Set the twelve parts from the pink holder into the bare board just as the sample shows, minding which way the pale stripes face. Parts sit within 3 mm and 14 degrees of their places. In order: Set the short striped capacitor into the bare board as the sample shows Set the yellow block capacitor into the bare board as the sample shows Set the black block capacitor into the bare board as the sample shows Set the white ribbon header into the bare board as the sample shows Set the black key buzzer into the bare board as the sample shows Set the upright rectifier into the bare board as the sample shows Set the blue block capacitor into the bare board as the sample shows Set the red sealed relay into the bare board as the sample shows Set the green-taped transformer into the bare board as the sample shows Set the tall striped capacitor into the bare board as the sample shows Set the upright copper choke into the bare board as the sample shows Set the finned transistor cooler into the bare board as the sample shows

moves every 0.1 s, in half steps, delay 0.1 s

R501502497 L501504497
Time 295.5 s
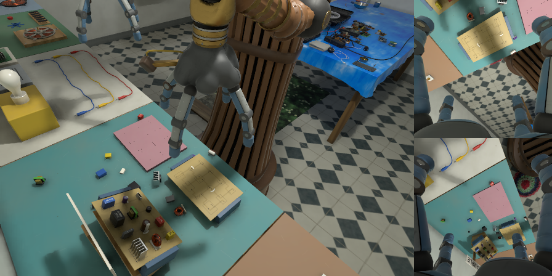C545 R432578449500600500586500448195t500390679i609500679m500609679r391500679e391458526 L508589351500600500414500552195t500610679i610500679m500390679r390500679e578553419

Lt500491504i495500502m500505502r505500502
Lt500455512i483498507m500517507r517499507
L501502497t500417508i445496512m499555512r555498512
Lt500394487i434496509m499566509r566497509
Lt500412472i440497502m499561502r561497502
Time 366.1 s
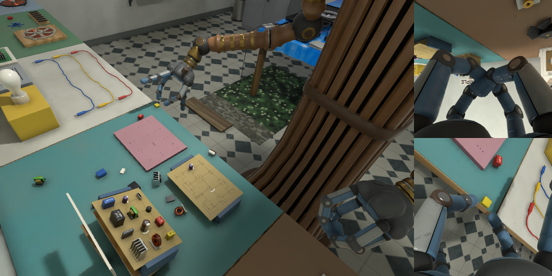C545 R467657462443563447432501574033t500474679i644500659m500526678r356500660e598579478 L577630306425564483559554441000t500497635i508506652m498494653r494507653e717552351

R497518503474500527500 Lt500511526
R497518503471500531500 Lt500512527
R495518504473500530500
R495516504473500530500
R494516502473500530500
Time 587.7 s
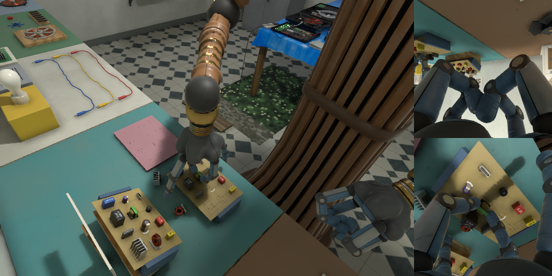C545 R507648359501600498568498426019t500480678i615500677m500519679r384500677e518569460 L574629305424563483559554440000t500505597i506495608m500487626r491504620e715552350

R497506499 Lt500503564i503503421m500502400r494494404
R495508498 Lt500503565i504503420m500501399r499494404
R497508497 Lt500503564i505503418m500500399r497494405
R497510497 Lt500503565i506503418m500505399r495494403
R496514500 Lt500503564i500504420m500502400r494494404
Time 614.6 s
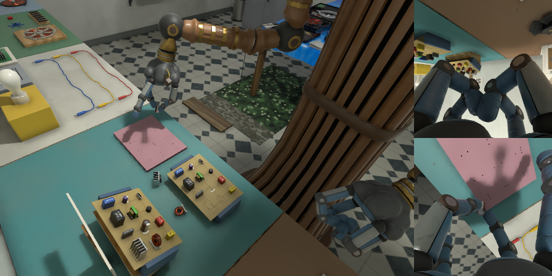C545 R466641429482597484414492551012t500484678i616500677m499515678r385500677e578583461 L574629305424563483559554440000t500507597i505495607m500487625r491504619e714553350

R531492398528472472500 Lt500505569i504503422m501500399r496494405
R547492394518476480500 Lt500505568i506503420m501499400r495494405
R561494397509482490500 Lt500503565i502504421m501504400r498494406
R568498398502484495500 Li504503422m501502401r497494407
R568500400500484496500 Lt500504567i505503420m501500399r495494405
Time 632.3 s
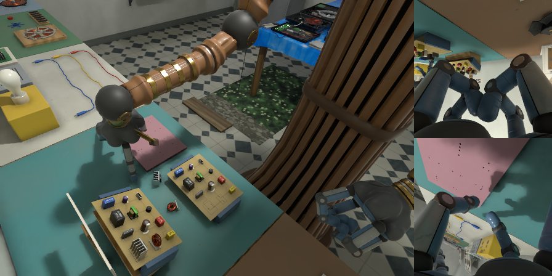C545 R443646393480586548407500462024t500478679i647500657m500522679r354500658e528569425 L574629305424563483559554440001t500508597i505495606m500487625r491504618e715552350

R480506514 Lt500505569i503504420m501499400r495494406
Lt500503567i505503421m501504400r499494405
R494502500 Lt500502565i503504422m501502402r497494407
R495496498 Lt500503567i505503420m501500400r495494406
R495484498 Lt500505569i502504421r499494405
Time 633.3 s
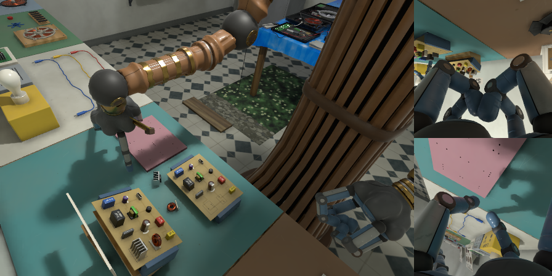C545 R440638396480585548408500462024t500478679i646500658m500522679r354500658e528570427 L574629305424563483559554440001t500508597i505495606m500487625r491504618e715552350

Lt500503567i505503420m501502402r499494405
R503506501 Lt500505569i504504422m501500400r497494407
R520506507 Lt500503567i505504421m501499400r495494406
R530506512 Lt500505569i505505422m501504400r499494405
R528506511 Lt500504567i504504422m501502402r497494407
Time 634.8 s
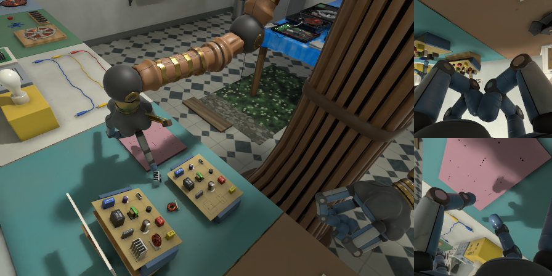C545 R453638391487591540420514442043t500469679i646500658m500531679r354500658e534573430 L574629305424563483559554440001t500508597i505495606m500487625r491504618e715552350

R544506427477434451500 Lt500505569i505505422m501504400r499494405
R547508428474432454500 Lt500503567i504504422m501502402r497494407
R545510429471432460500 Lt500505569i502504420m501500400r495494406
R540516433469438465500 Lt500504567i504504422r499494405
R535526441471446470500 Lt500505569m501504400r497494407
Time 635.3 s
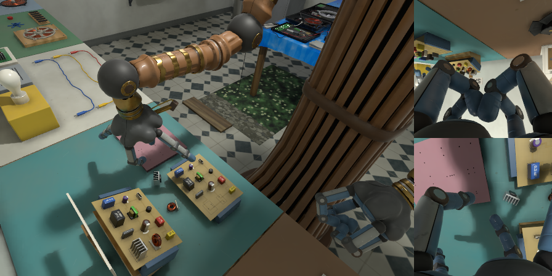C545 R468639370508598517480518404045t500468679i646500658m500532679r354500658e532572429 L574629305424563483559554440001t500508597i505495606m500487625r491504618e715552350

R527532453474456478500 Lt500504566i505503421m501502402r495494406
R518532465479466485500 Lt500503567i500504422m501500400r499494405
R510524477486480491500 Lt500505569i502504420m501499400r497494407
Lt500503567i504505422m501504400r495494406
R497508497 Lt500505569i503503423m501502402r499494405
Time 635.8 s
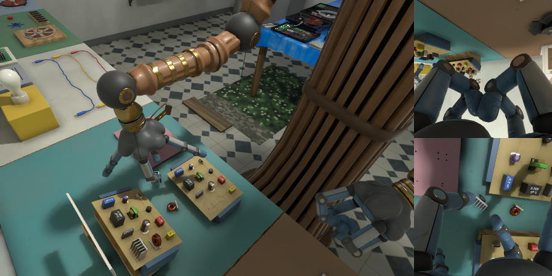C545 R475645360520598504514501401045t500468679i646500658m500532679r354500658e530571427 L574629305424563483559554440001t500508597i505495606m500487625r491504618e715552350

Lt500504567i506503421m501500400r497494407
Lt500505569i501504422r495494406
R496520500499498498500 Lt500504567i502504420m501504400r499494405
R496544500499496498500 Lt500503567i502505421m501502402r497494407
R496556500 Lt500505569i504503422m501500400r495494406
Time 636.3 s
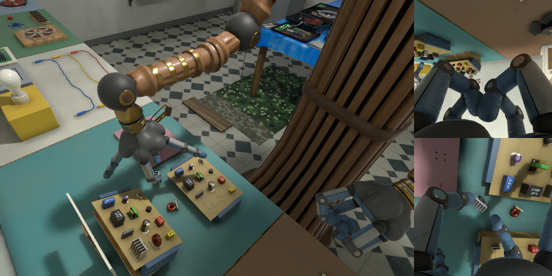C545 R475647360521598503515500401045t500468679i646500658m500532679r354500658e530571427 L574629305424563483559554440001t500508597i505495606m500487625r491504618e715552350

R495550498 Lt500503567i505503421m501499400r499494405
R495534498 Lt500505569i503504422m501504400r497494407
R497518497 Lt500504567i505504421m501502402r495494406
Lt500505569i503504421m501500400r499494405
Lt500504566i504503423r497494407
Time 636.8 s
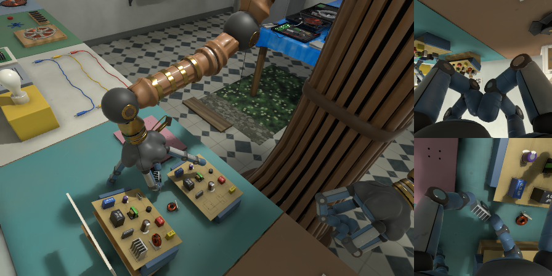C545 R475656360521598504515500401045t500468679i646500658m500532679r354500658e529570426 L574629305424563483559554440001t500508597i505495606m500487625r491504618e715552350

Lt500503567i505505422m501504400r495494406
Rt500505500m500495500 Lt500505569i503504423m501502402r499494405
Lt500503567i505503421m501500400r497494407
Rt500505500m500495500 Lt500505569i502504421m501499400r495494406
Rt500505500m500495500 Lt500504567i502504420m501504400r499494405
Rt500505500m500495500 Lt500505569i504505422m501502402r497494407
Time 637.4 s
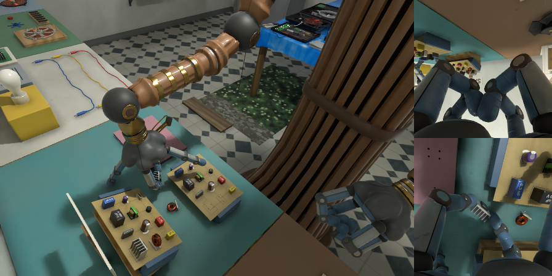C545 R475655360521598503515500401035t500473679i646500658m500528679r354500658e530570426 L574629305424563483559554440001t500508597i505495606m500487625r491504618e715552350

Rt500502500m500495500 Lt500504566i504504422m501500400r495494406
Rt500502498m500496497r501500500 Lt500503567i505504421r499494405
Rt500505497i497500503m500491495r504500503 Lt500505569i502505421m501504400r497494407
Rt500509495i492500507m500488493r508500506 Lt500503567i504504422m501502402r495494406
Ri491500508m500489495r508500506 Lt500505569i502504420m501500400r499494405
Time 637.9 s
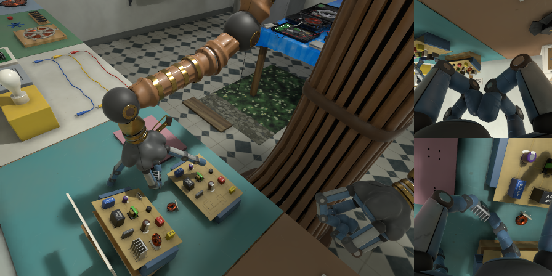C545 R475655360521598503515500401030t500475679i645500658m500525678r356500659e530570426 L574629305424563483559554440001t500508597i505495606m500487625r491504618e715552350

Ri491500507r508500506 Lt500504567i503504423r497494407
R495502498i491500506r508500505 Lt500505569i502504420m501504400r495494406
R495494498i493500505r508500505 Lt500504566i502505421m501502402r499494405
R492488512i492500505r508500505 Lt500503567i500504422m501500400r497494407
R485482534i492500505r507500504 Lt500505569i501503420r495494406
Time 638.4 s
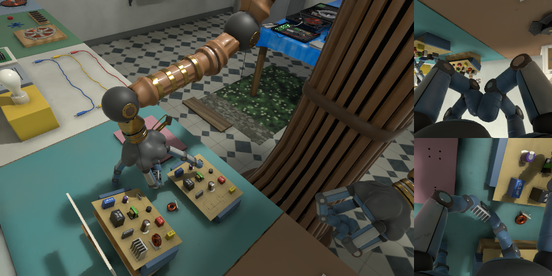C545 R475654360520598503515500401029t500476678i631500669m500524678r369500668e530570427 L574629305424563483559554440001t500508597i505495606m500487625r491504618e715552350

R478484560i495500503r507500504 Lt500503567i501504422m501504400r499494405
R471494586i495500502r506500504 Lt500505569i505504420m501502402r497494407
R469502596r505500503 Lt500504567i502505421m501500400r495494406
R470506589i496500502r506500503 Lt500505569i503504420m501499400r499494405
R475506572i494500502r506500503 Lt500504566i505503421m501504400r497494407
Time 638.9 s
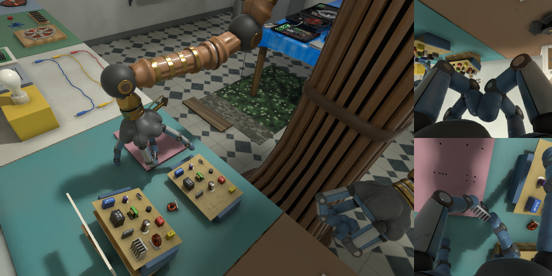C545 R470650379520598503515500401029t500476678i622500674m500524678r379500674e534574436 L574629305424563483559554440001t500508597i505495606m500487625r491504618e715552350

R482506552 Lt500503567i503504422m501502402r495494406
R486506531 Lt500505569i505503421m501500400r499494405
Lt500503567i504504422m501499400r497494407
Lt500505569i503503423m501504400r495494406
Lt500504567i505503421m501502402r499494405
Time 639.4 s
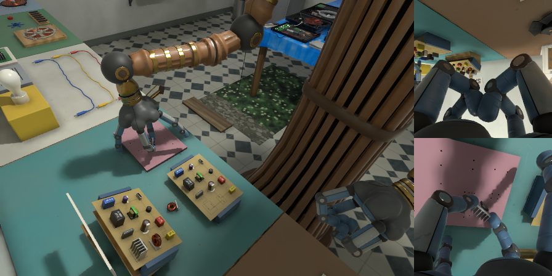C545 R466650392521598503515500401029t500476678i616500676m500524678r384500677e536576440 L574629305424563483559554440001t500508597i505495606m500487625r491504618e715552350

R496506500 Lt500505569i500504422m501500400r497494407
Lt500504566i502504420m501499400r495494406
Lt500503567i504505422m501504400r499494405
R496506500 Lt500505569i503503423m501502402r497494407
Lt500503567i506503421m501500400r495494406
Lt500505569i501504422r499494405
Lt500503567i502504420m501504400r497494407
Lt500505569i502505421m501502402r495494406
R497508499 Lt500504566i500504422m501500400r499494405
R497516499 Lt500503567i501503420m501499400r497494407
R495524498 Lt500505569i501504422m501504400r495494406
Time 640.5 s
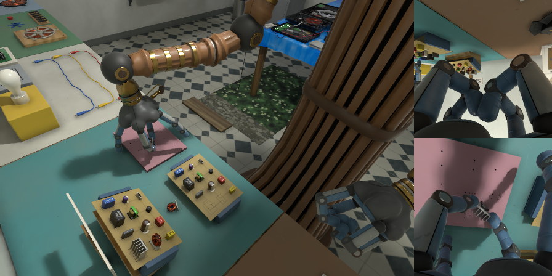C545 R466650392521598503515500401029t500476678i616500676m500524678r384500677e536576440 L574629305424563483559554440001t500508597i505495606m500487625r491504618e715552350

R495520498 Lt500503567i505503420m501502402r499494405
Lt500505569i502505421m501500400r497494407
Lt500504567i503504420m501499400r495494406
Lt500505569i505503421m501504400r499494405
Rt500506498m500491496 Lt500504566i501504422m501502402r497494407
Rt500502499m500497499 Lt500503567i502504420m501500400r495494406
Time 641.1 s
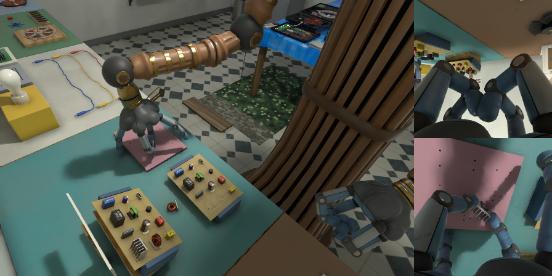C545 R466653392521598503515500401029t500476678i616500676m500524678r384500677e536576440 L574629305424563483559554440001t500508597i505495606m500487625r491504618e715552350

Rt500499500m500501500 Lt500505569i504505422m501499400r499494405
Rm500501500 Lt500503567i503503423m501504400r497494407
Rt500498500m500502500 Lt500505569i506503421m501502402r495494406
Rt500498500m500502500 Lt500503567i501504422m501500400r499494405
Rt500495500i507500497m500505500r493500497 Lt500505569i502504420r497494407
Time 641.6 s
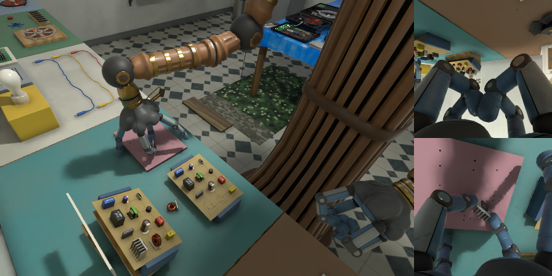C545 R466653392521598503515500401033t500474679i616500676m500527679r384500677e536576440 L574629305424563483559554440001t500508597i505495606m500487625r491504618e715552350

Ri515500492r482500490 Lt500504566i502505421m501504400r495494406
Ri521500488r480500489 Lt500503567i500504422m501502402r499494405
Ri519500488r482500488 Lt500505569i506503421m501500400r497494407
R495504498i514500490r487500490 Lt500503567i504504422m501499400r495494406
R495486498i508500493r495500496 Lt500505569i503503423m501504400r499494405
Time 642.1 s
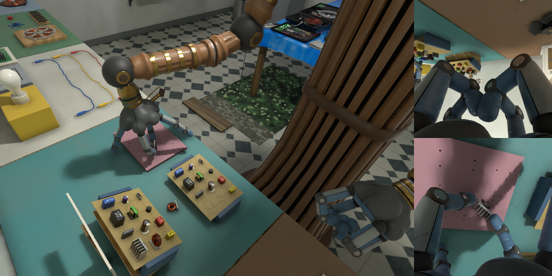C545 R466653392521598503515500401043t500469679i637500665m500531679r362500665e536576440 L574629305424563483559554440001t500508597i505495606m500487625r491504618e715552350

R496468500i505500496r492500493 Lt500504567i505503421m501502402r497494407
R497466499r495500496 Lt500505569i501504422m501500400r495494406
R497474499r496500496 Lt500504566i505503421m501499400r499494405
R495488498 Lt500503567i502505421m501504400r497494407
Lt500505569i504503423m501502402r495494406
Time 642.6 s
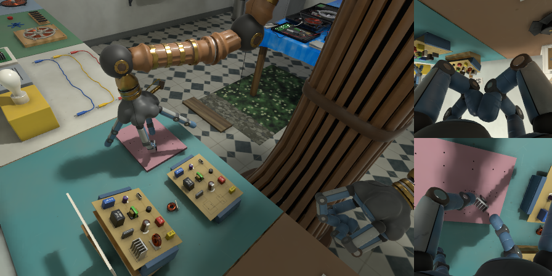C545 R466645392520598503515500401043t500469679i646500658m500531679r356500659e537576441 L574629305424563483559554440001t500508597i505495606m500487625r491504618e715552350

Lt500503567i505503421m501500400r499494405
Ri500500499 Lt500505569i501504422m501499400r497494407
Lt500503567i505503421m501504400r495494406
Ri501500499 Lt500505569i502505421m501502402r499494405
R498496490503506503500 Lt500504566i504503423m501500400r497494407
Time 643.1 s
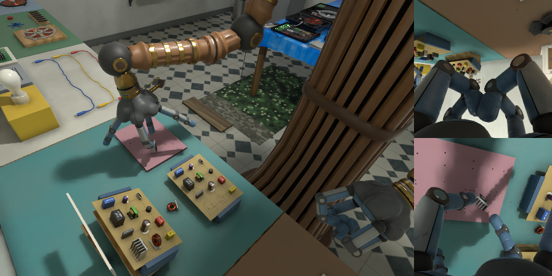C545 R466644392521598503515500401043t500469679i645500658m500531679r354500657e536576440 L574629305424563483559554440001t500508597i505495606m500487625r491504618e715552350

R501476474511518511500 Lt500503567i505503421m501499400r495494406
R505466453517532521500 Lt500505569i500504422m501504400r499494405
R509470434523544532500 Lt500503567i505503421m501502402r497494407
R510482425523552538500 Lt500505569i502505421m501500400r495494406
R510496421521554543500 Lt500504567i504503423m501499400r499494405
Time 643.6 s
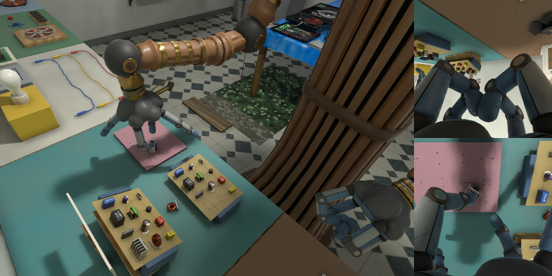C545 R468637383507599512490513401043t500469679i646500657m500531679r354500657e539576437 L574629305424563483559554440001t500508597i505495606m500487625r491504618e715552350

R511504423517554545500 Lt500505569i505503421m501504400r497494407
R510506425512552547500e523504482 Lt500504566i501504422m501502402r495494406
R507508431509546544500 Lt500503567i505503421m501500400r499494405
R507512441505538539500 Lt500505569i502505421m501499400r497494407
R506518455501526530500 Lt500503567i504503423m501504400r495494406
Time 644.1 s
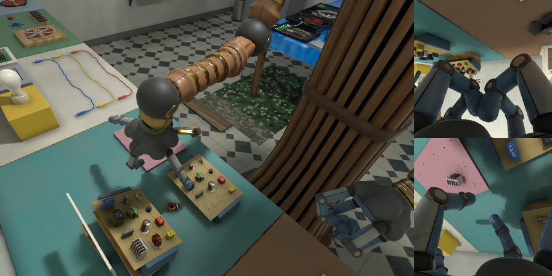C545 R470636363476592532438511422043t500469679i646500657m500531679r354500657e539574426 L574629305424563483559554440001t500508597i505495606m500487625r491504618e715552350

R502526471501516519500 Lt500505569i505503421m501502402r499494405
R497524486499508509500 Lt500503567i501504422m501500400r497494407
R496516495 Lt500505569i505503421m501499400r495494406
Lt500504566i502505421m501504400r499494405
Lt500503567i504503423m501502402r497494407
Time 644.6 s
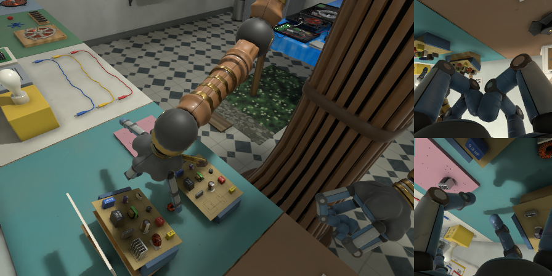C545 R471639357467587537426500433043t500469679i646500657m500531679r354500657e538571420 L574629305424563483559554440001t500508597i505495606m500487625r491504618e715552350

Lt500505569i505503421m501500400r495494406
R497506497 Lt500503567i501504422m501499400r499494405
Lt500505569i505503421m501504400r497494407
R496506495 Lt500503567i502505421m501502402r495494406
Lt500505569i504503423m501500400r499494405
R497506497 Lt500504566i505503421m501499400r497494407
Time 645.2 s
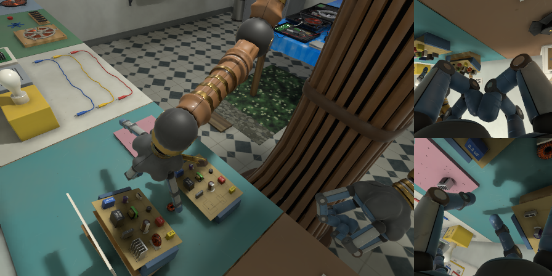C545 R471639356467587537426500433043t500469679i646500657m500531679r354500657e538571420 L574629305424563483559554440001t500508597i505495606m500487625r491504618e715552350

Lt500503567i501504422m501504400r495494406
Lt500505569i505503421m501502402r499494405
R495508498 Lt500503567i502505421m501500400r497494407
R494520500501500502500 Lt500505569i504503423m501499400r495494406
R492532501 Lt500503567i505503421m501504400r499494405
R494534500 Lt500505569i501504422m501502402r497494407
R495526498 Lt500504566i505503421m501500400r495494406
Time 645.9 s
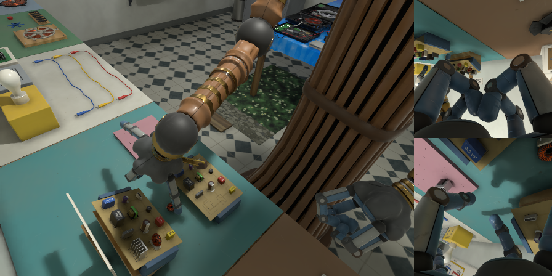C545 R471642357466586537426500433043t500469679i646500657m500531679r354500657e538571419 L574629305424563483559554440001t500508597i505495606m500487625r491504618e715552350

R497518497 Lt500503567i502505421m501499400r499494405
R497512497 Lt500505569i504503423m501504400r497494407
R494508500 Lt500503567i505503421m501502402r495494406
R491506504 Lt500505569i501504422m501500400r499494405
R487506505 Lt500503567i505503421m501499400r497494407
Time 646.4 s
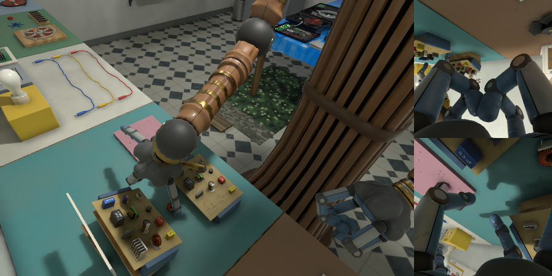C545 R471646357466586537426500433043t500469679i646500657m500531679r354500657e538571419 L574629305424563483559554440001t500508597i505495606m500487625r491504618e715552350

R486508508 Lt500505569i502505421m501504400r495494406
R481508512 Lt500503566i504503423m501502402r499494405
R476506516 Lt500503567i505503421m501500400r497494407
R472506517 Lt500505569i501504422m501499400r495494406
R473506519 Lt500503567i505503421m501504400r499494405
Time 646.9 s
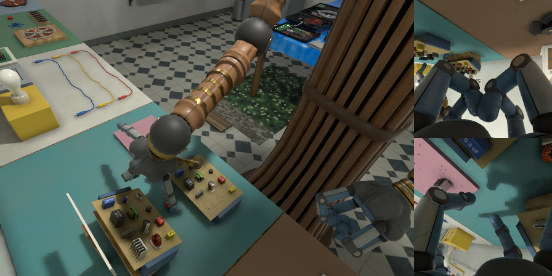C545 R467646360466587537426500433043t500469679i646500657m500531679r354500657e538572421 L574629305424563483559554440001t500508597i505496606m500487625r491504618e715552350

R473506519 Lt500505569i502505421m501502402r497494407
R472506517 Lt500503567i504503423m501500400r495494406
R474506517 Lt500505569i505503421m501499400r499494405
R472506517 Lt500503566i501504422m501504400r497494407
R473506519 Lt500503567i505503421m501502402r495494406
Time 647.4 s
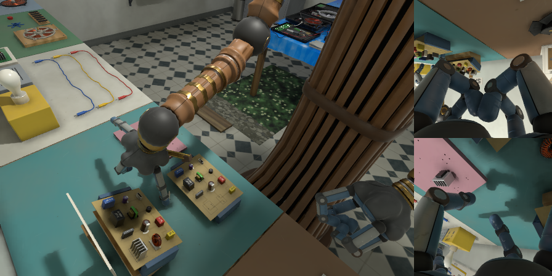C545 R461646366466587537426500433043t500469679i646500657m500531679r354500657e537572423 L574629305424563483559554440001t500508597i505495606m500487625r491504618e715552350

R473506519 Lt500505569i502505421m501500400r499494405
R474506517 Lt500503567i504503423m501499400r497494407
R472506517 Lt500505569i505503421m501504400r495494406
R472506517 Lt500503567i501504422m501502402r499494405
R474506517 Lt500504569i505503421m501500400r497494407
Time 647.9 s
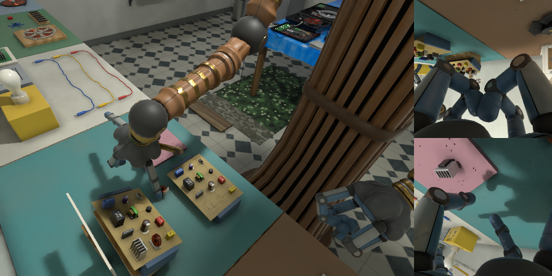C545 R454646372466587537426500433043t500469679i646500657m500531679r354500657e535572425 L574629305424563483559554440001t500508597i505495606m500487625r491504618e715552350

R475506518 Lt500503566i502505421m501499400r495494406
R473506519 Lt500503567i504503423m501504400r499494405
R472506517 Lt500505569i505503421m501502402r497494407
R472506517 Lt500503567i501504422m501500400r495494406
R472506517 Lt500505569i505503421m501499400r499494405
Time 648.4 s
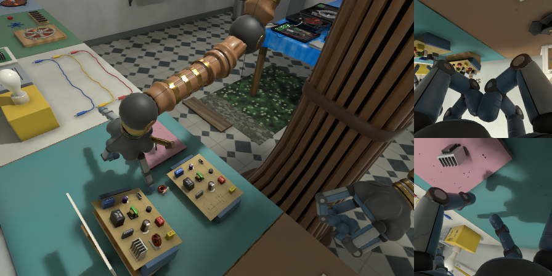C545 R448645377466587537426500433043t500469679i646500657m500531679r354500657e534572427 L574629305424563483559554440001t500508597i505496606m500487625r491504618e715552350

R472506517 Lt500503567i502505421m501504400r497494407
R474506517 Lt500505569i504503423m501502402r495494406
R478506515 Lt500503566i505503421m501500400r499494405
R486508508 Lt500503567i501504422m501499400r497494407
R494506500 Lt500505569i505503421m501504400r495494406
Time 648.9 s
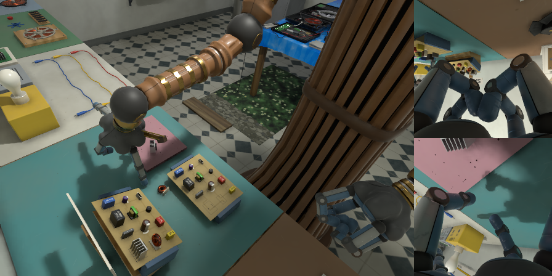C545 R442645382466587537426500433043t500469679i646500657m500531679r354500657e532572428 L574629305424563483559554440001t500508597i505495606m500487625r491504618e715552350

R498500494 Lt500503567i502505421m501502402r499494405
R502494493 Lt500505569i504503423m501500400r497494407
R502478493 Lt500503567i505503421m501499400r495494406
R500468494 Lt500505569i501504422m501504400r499494405
R497480497 Lt500503567i505503421m501502402r497494407
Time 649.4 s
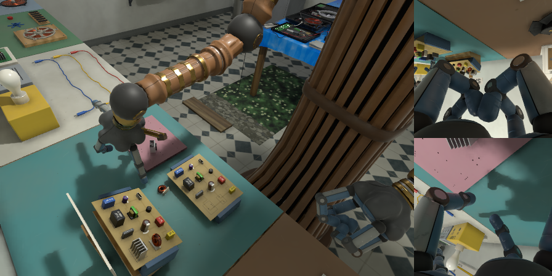C545 R443642382466587537426500433043t500469679i646500657m500531679r354500657e533572429 L574629305424563483559554440001t500508597i505495606m500487625r491504618e715552350

R496498500502500499500 Li502505421m501500400r495494406
R495506498 Lt500505569i504503423m501499400r499494405
Lt500503567i505503421m501504400r497494407
R497504497499498498500 Lt500505569i501504422m501502402r495494406
R506496500498486490500 Lt500503567i505503421m501500400r499494405
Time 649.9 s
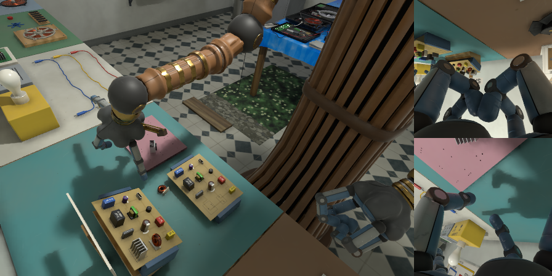C545 R443638382466586537426500433043t500469679i646500657m500531679r354500657e533572429 L574629305424563483559554440001t500508597i505496606m500487625r491504618e715552350

R519490503498472479500 Lt500505569i502505421m501499400r497494407
R533492507496456467500 Lt500503566i504503423m501504400r495494406
R542500507492442458500 Lt500503567i505503421m501502402r499494405
R546506508488434458500 Lt500505569i501504422m501500400r497494407
R544508509485434461500 Lt500503567i505503421m501499400r495494406
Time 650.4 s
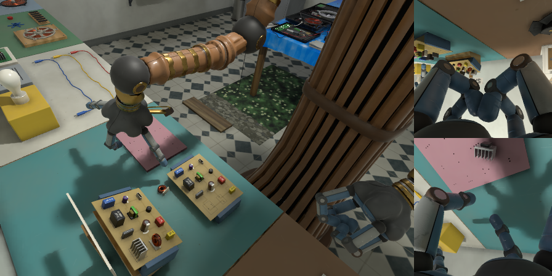C545 R451636382477594524454511412043t500469679i646500657m500531679r354500657e537575435 L574629305424563483559554440001t500508597i505495606m500487625r491504618e715552350

R540510508483440468500 Lt500505569i502505421m501504400r499494405
R533512507483448474500 Lt500503567i504503423m501502402r497494407
R526514505486460482500 Lt500504569i505503421m501500400r495494406
R518512502490472487500 Lt500503566i501504422m501499400r499494405
R507510502494486491500 Lt500503567i505503421m501504400r497494407
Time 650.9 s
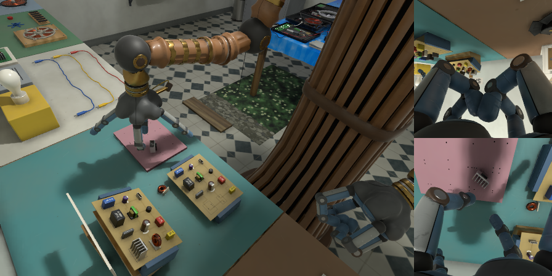C545 R463637384496600503509503400043t500469679i646500657m500531679r354500657e543578442 L574629305424563483559554440001t500508597i505495606m500487625r491504618e715552350

Lt500505569i502505421m501502402r495494406
Lt500503567i504503423m501500400r499494405
Lt500505569i505503421m501499400r497494407
R496506495501504502500 Lt500503567i501504422m501504400r495494406
R486506480503518507500 Lt500504569i505503421m501502402r499494405
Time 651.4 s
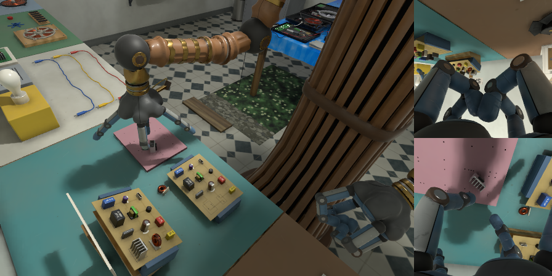C545 R464638384500600500515500401043t500469679i646500657m500531679r354500657e543579442 L574629305424563483559554440001t500508597i505495606m500487625r491504618e715552350

R475506463506534515500 Lt500503566i502505421m501500400r497494407
R463506448508550520500 Lt500503567i504503423m501499400r495494406
R456512438506558526500 Lt500505569i505503421m501504400r499494405
R460526441502556527500 Lt500503567i501504422m501502402r497494407
R468542450501546523500 Lt500505569i505503421m501500400r495494406
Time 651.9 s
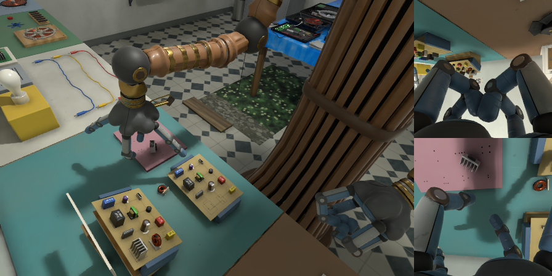C545 R457639374486599508478505403043t500469679i646500657m500531679r354500657e538576436 L574629305424563483559554440001t500508597i505495606m500487625r491504618e715552350

R477546468500528517500 Lt500503567i502505421m501499400r499494405
R487542484499514509500 Lt500504569i504503423m501504400r497494407
R493528492 Lt500503566i505503421m501502402r495494406
R495514498499500503500 Lt500503567i501504422m501500400r499494405
Lt500505569i505503421m501499400r497494407
